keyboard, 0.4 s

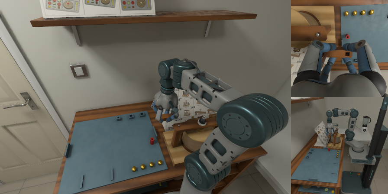R 92 478 450, -1 100 1, -83 -1 56, 34, tips 0 -26 157, 26 0 156, 0 27 156, -29 0 156. Base. Head -13 38. Camera 708, 0 62 79, 100 0 0

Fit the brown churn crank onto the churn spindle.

> d87 r38 w4 x14 middle -1 0 0
